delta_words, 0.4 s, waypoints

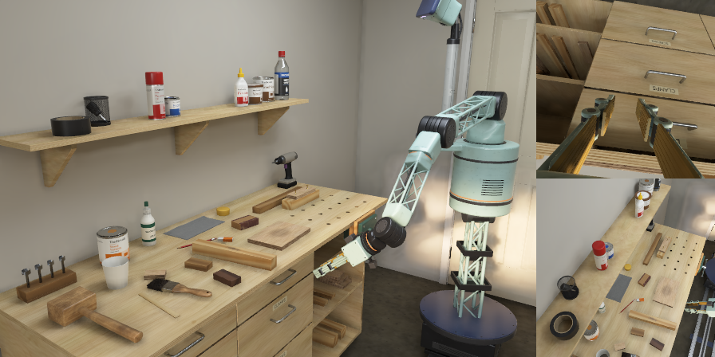R 210 835 1688, -63 64 44, -58 0 -82, 45. Base. Camera 1646, 0 26 96, 100 1 0

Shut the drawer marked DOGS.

R right 9 up 1 near 7 tipaway 0 open 34 B500500500
